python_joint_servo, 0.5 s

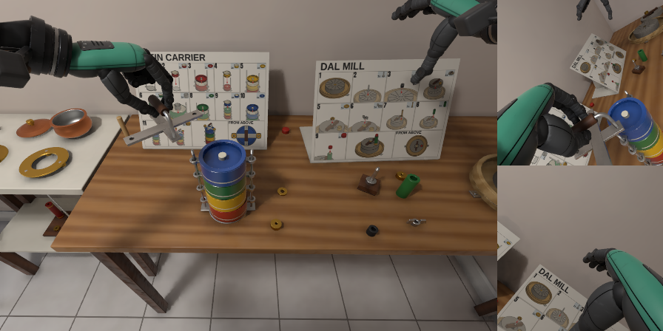R joints 55 74 -34 115 54 -46 34, 578 -295 379, 56 10 -82, 81 14 57, 96, tips 15 -19 120, 21 113 120, 3 113 122, -12 114 118, -26 105 102. L joints 44 56 -19 117 89 -68 -13, 473 156 317, 19 -28 -94, -54 77 -34, 8, tips 15 -35 124, 23 -59 125, 7 -58 125, -10 -42 57, -22 -42 52. Torso joints 304. Base. Head 0 42. Camera 113 0 541, 70 0 -72, 0 -100 0
right.servo_j([0.955, 1.299, -0.590, 2.004, 0.947, -0.796, 0.590])
right.gripper.move(0.096)
right.move_thumb(0.015, -0.019, 0.120)
right.move_index(0.021, 0.113, 0.120)
right.move_middle(0.003, 0.113, 0.122)
right.move_ring(-0.012, 0.114, 0.118)
right.move_little(-0.026, 0.105, 0.102)
left.servo_j([0.762, 0.972, -0.333, 2.044, 1.553, -1.190, -0.225])
left.gripper.move(0.008)
left.move_thumb(0.015, -0.035, 0.124)
left.move_index(0.023, -0.059, 0.125)
left.move_middle(0.007, -0.058, 0.125)
left.move_ring(-0.010, -0.042, 0.057)
left.move_little(-0.022, -0.042, 0.052)
torso.move(0.304)
base.move(0.000, 0.000, 0.000)
head.move(0.000, 0.734)

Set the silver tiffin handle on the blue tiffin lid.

right.servo_j([0.955, 1.301, -0.590, 2.004, 0.949, -0.795, 0.589])
right.move_thumb(0.015, -0.019, 0.119)
right.move_middle(0.004, 0.113, 0.122)
right.move_little(-0.028, 0.107, 0.100)
left.servo_j([0.964, 0.735, -0.464, 1.819, 1.711, -1.382, -0.520])
left.gripper.move(0.000)
left.move_thumb(0.016, -0.043, 0.122)
left.move_index(0.023, -0.057, 0.124)
left.move_middle(0.006, -0.055, 0.123)
left.move_little(-0.021, -0.041, 0.052)
